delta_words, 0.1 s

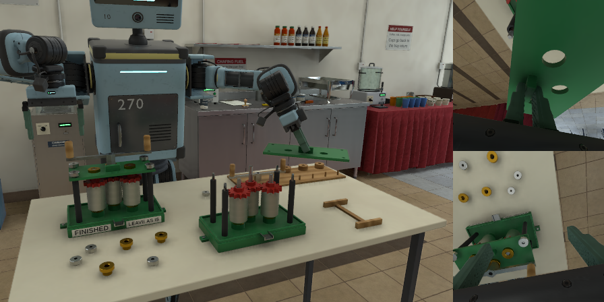R -444 213 930, 0 100 0, -92 0 -39, 110. L 243 278 1058, 48 87 -13, 25 0 97, 12. Base. Camera 540, 0 27 96, 100 -1 0

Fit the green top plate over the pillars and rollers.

R right 0 L left 36 up 7 near 16 ccw 9 tipright 1 close 12 B500500500
